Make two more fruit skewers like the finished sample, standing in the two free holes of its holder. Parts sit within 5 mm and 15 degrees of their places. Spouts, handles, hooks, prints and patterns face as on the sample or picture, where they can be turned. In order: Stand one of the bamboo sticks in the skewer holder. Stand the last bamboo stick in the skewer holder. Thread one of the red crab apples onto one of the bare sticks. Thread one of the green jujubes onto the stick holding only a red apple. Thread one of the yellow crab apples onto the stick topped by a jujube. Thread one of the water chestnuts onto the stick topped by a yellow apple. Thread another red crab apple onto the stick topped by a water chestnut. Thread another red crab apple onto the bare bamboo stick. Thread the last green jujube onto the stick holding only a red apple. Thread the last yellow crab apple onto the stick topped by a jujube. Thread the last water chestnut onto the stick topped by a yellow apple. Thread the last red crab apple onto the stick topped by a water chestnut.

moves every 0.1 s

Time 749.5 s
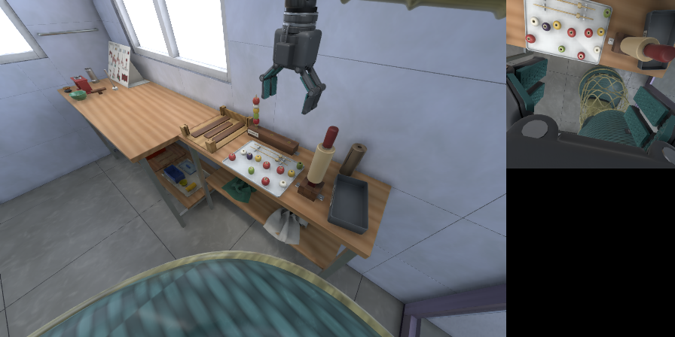C545 R523548358500600500573500432112e613503279 E543545

hold
B500500503
B500500511
B500500523
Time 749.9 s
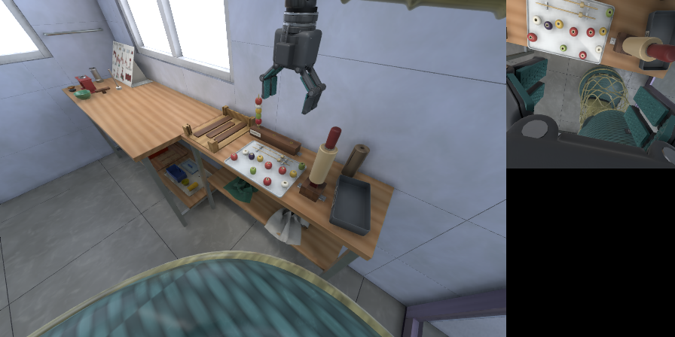C545 R523548358500600500573500432112e614503278 E543545

B500500534
R498500501 B500500544
B500500553
B500500561
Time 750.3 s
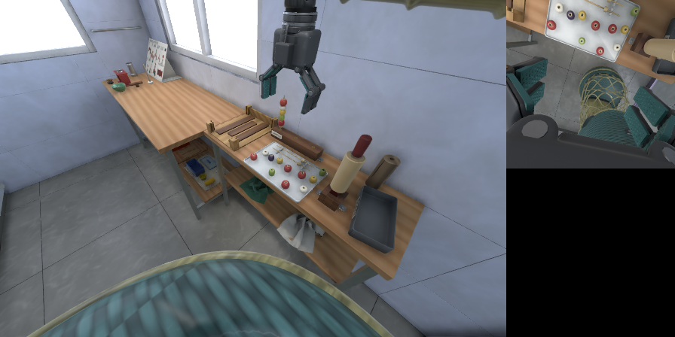C545 R522548358500600500573500432112e614503276 E543545

R499500500 B500500568
B500500573
R499500500 B500500576
B500500578
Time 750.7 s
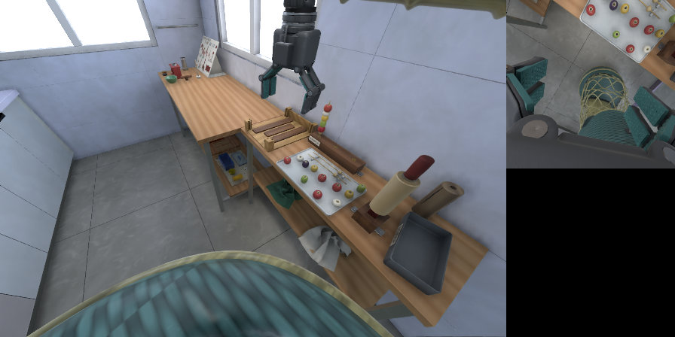C545 R522548358500600500573500432112e615503276 E543545

B500500578
B500500576
B500500573
B500500568
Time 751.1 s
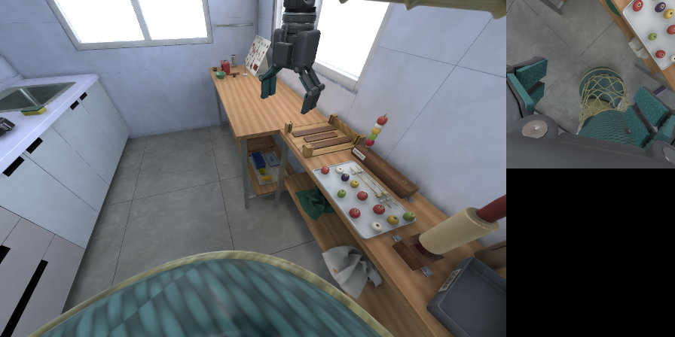C545 R522548358500600500573500432112e614502276 E543545

B500500561
B500500553
B500500544
B500500534
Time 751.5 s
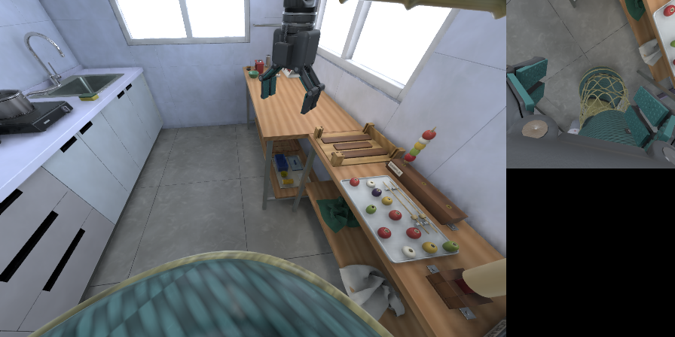C545 R522548358500600500573500432112e614502278 E543545

R501500499 B500500523
B500500512
R502500499
hold
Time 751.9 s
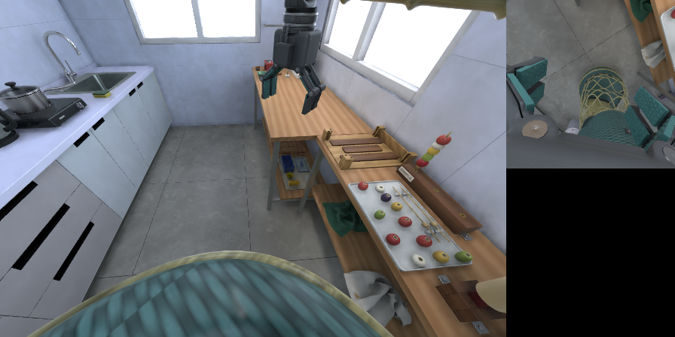C545 R523548358500600500573500432112e613503279 E543545

hold
hold
E497500
E480500
E450500
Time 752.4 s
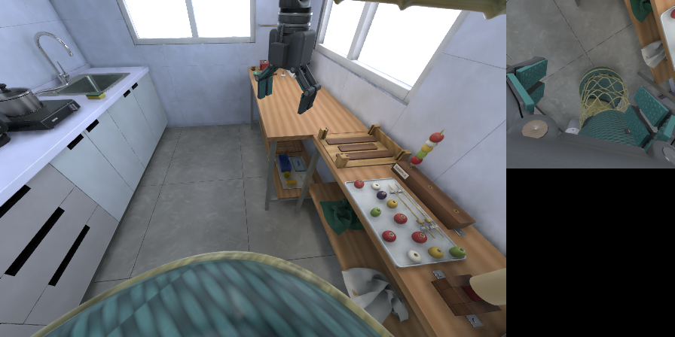C545 R517548358500600500576500435112e611503284 E541545

E416501
E388501
E373502
E374501
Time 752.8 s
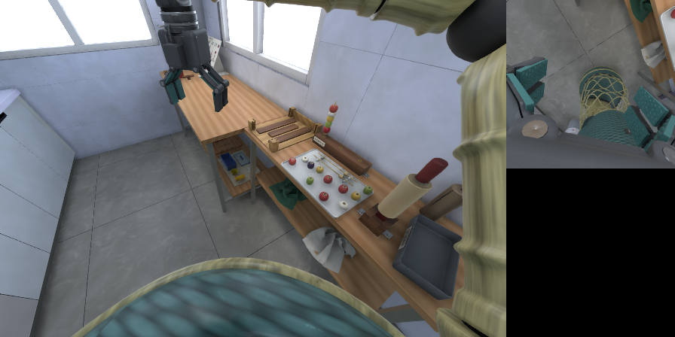C546 R457548352500600500597500476112e575503328 E514546

E390501
E421501
hold
hold
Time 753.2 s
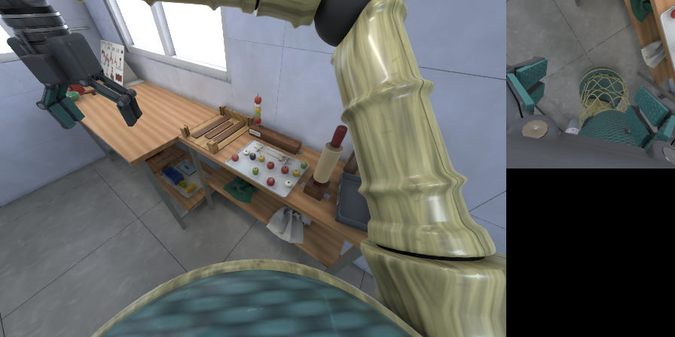C546 R420548331500600500600500509112e539502347 E495546

hold
hold
hold
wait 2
R500498500
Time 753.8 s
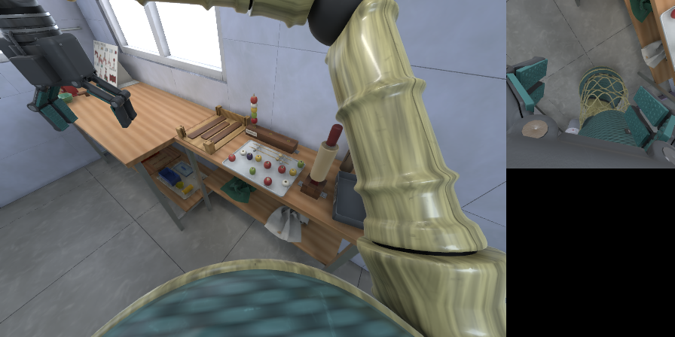C546 R419548330500600500599500510112e538502347 E494546

R500493500e500493500
R500486500e500486500
R500480499e500480500
R500475499e500478499
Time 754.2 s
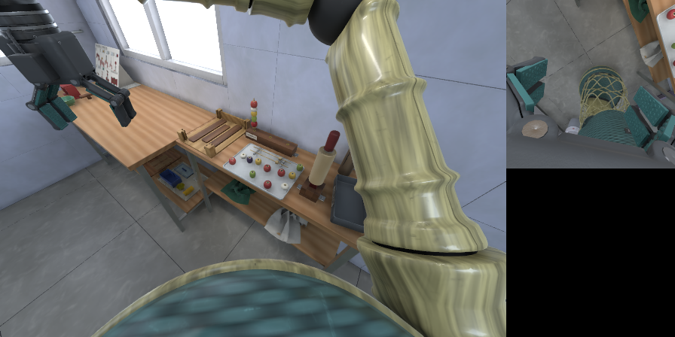C546 R419547330500600500599500510112e538503347 E494546

R500475500e500478499
R500479500e500480500
R500480500e500480500
R500480500e500480500
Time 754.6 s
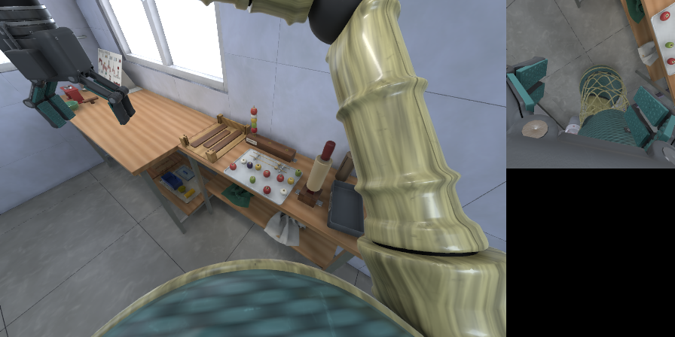C546 R419546330500600500599500510112e538503347 E494546

R500480500e500480500
R500482500e500480500
R499481500e500480500
R500482500e500481501
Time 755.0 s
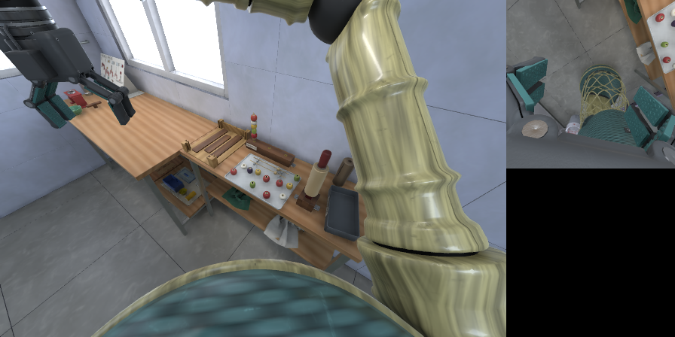C546 R419546330500600500599500510112e538503347 E494546

R500488500e500484502
R500496500
hold
hold
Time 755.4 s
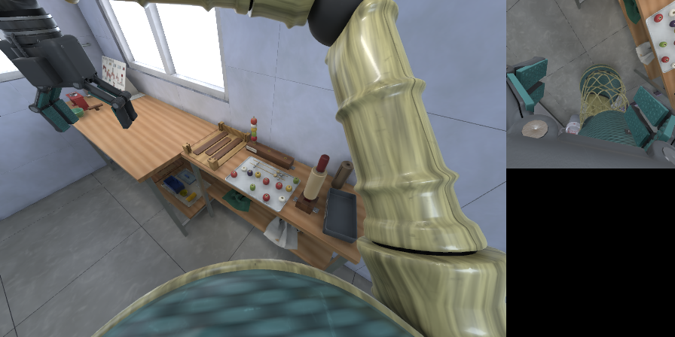C546 R419548330500600500599500510112e538503347 E494546

hold
hold
hold
R501502502500499499500
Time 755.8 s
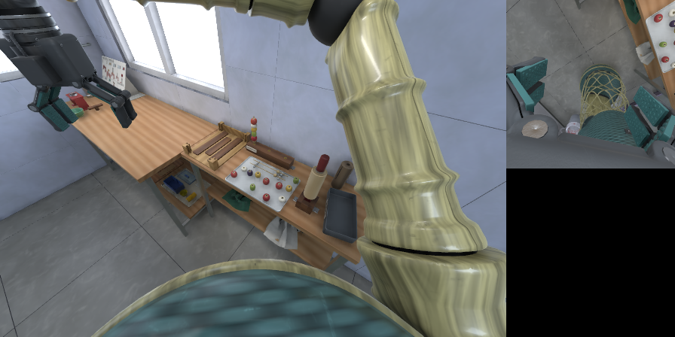C546 R419548330500600500599500511112e538502347 E494546

R504507507500498498500e502500500
R508515513501496497500e504499500
R512521519501495495500e505499500
R516527524500493493500e506499500
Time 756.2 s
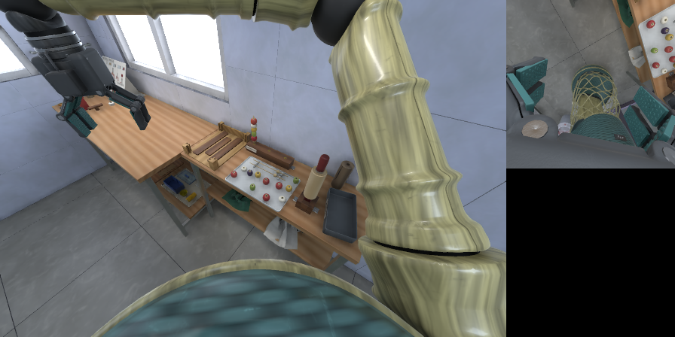C546 R423556337506600501598494517112e539502348 E494546

R521533529499491491500e507498500
R528537533499490490500e509498500
R535540537498489489500e512498500
R542542540497488489500e513498500
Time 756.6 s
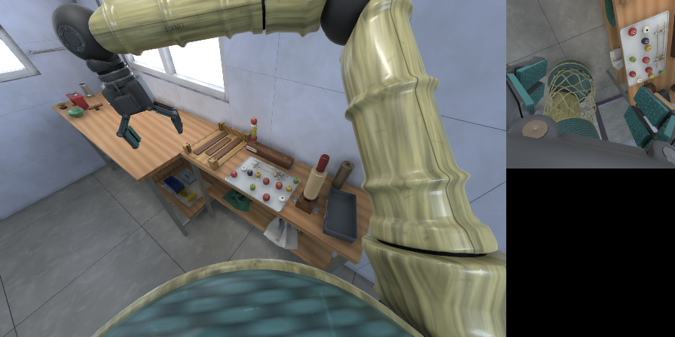C546 R437573352521598500592480533112e543502348 E494546

R548543540496488488500e514497499
R555543540494488487500e514497499
R560542539492488487500e514497499
R563539536491488488500e514497498
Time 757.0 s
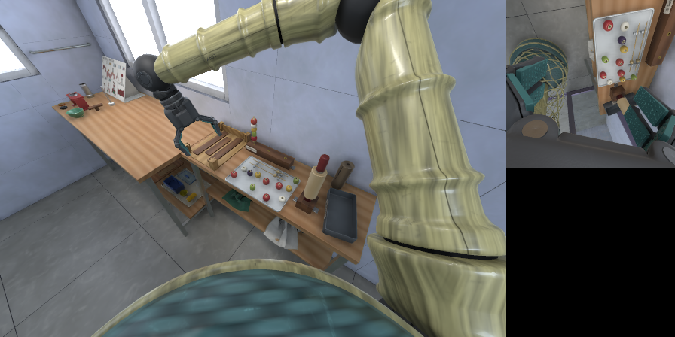C546 R461592370539592495579469552112e550502348 E494546

R566536532490489489500e515497498
R567533528489490490500e515497498
R566529524489491491500e513497498
R563525520489492492500e512497498
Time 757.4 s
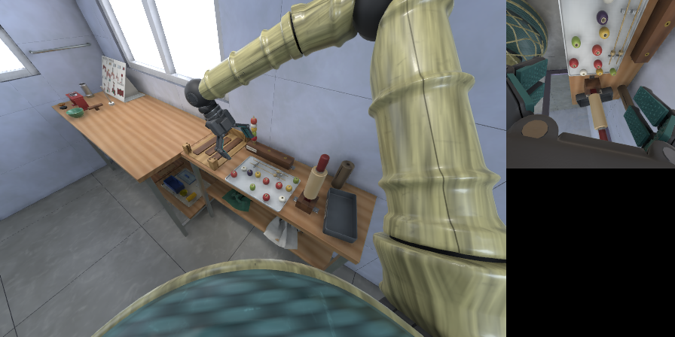C546 R490606381553584487566469568112e557501348 E494546

R559521515489493493500e511497498
R552517511490494494500e509498498
R544513508491496495500e508499498
R536509506493497497500e507499499
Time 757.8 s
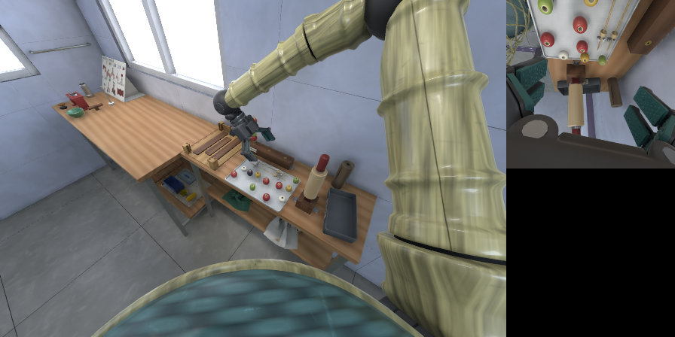C546 R512613386561577479558475577112e562500347 E494546

R526506504495497498500e505498499
R515503501497498498500e501498499
R506501500e499499499
hold
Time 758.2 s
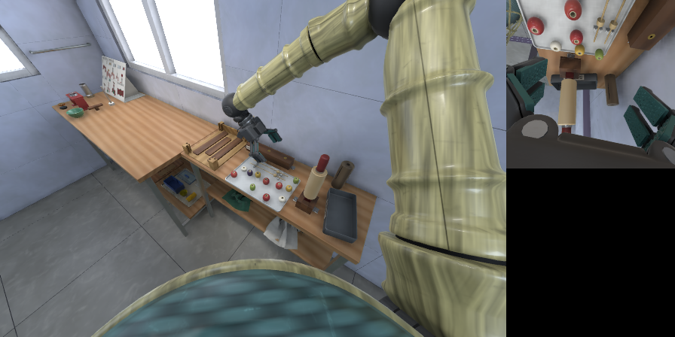C546 R518615387562575477556478580112e563500347 E494546

R499500500500500500500
hold
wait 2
R499499500
R499499500
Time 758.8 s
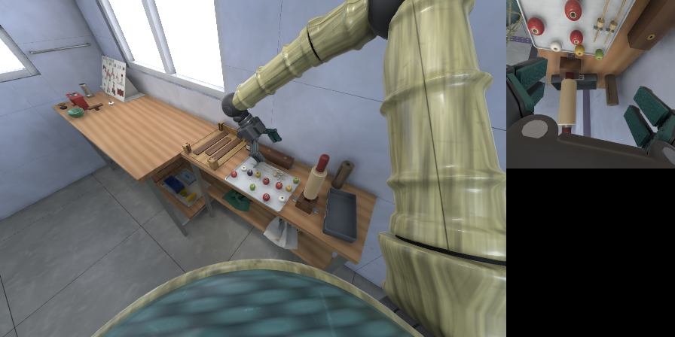C546 R518615387562575477556478580112e563500347 E494546

hold
hold
R500502500500500500460
R501506502500500500460
R505516507500500500460
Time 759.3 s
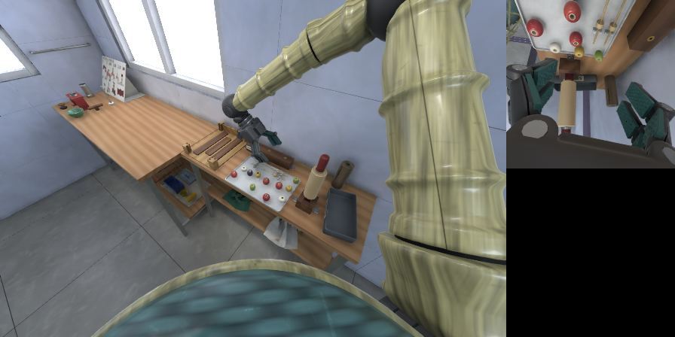C546 R518616388562575477556478580084e563501348 E494546

R508526512500499500460
R511535515500499500460e497521514
R512538517501500500469
R510535515
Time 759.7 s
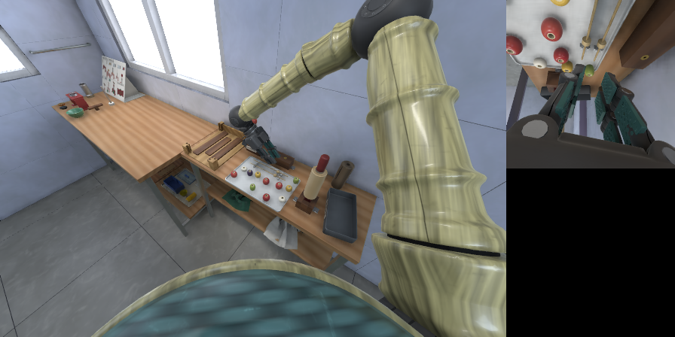C546 R523629394563575477556477580027e562510353 E494546

R509530513
R506519509501499500500
R503509504
R500502501
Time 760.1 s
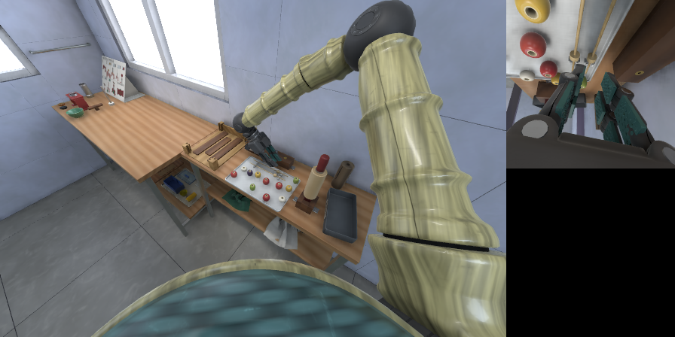C546 R525639398563575478555477580027e562516357 E494546

R500501500500500500500
hold
hold
R499501499500500500486
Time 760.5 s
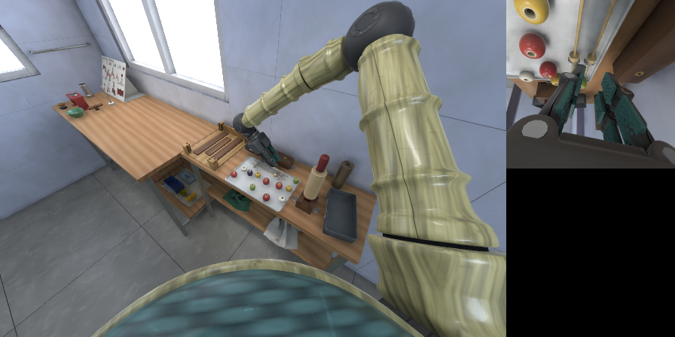C546 R525639398563575478555477580026e562517357 E494546

R499504499
R499510500500501500500
R500515501e494509505
R501518502
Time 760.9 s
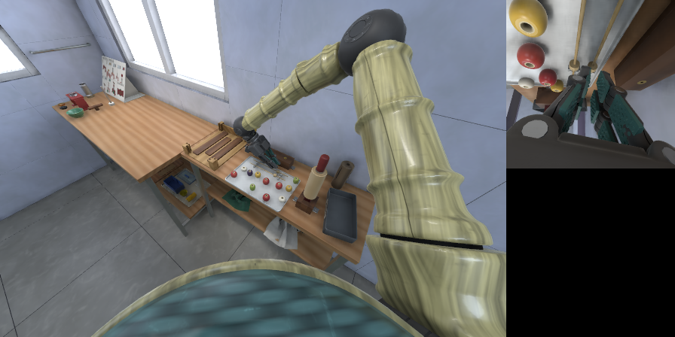C546 R525644398563574477556477580013e561519358 E494546

R501517502
R502515502
R502511502
R501506501
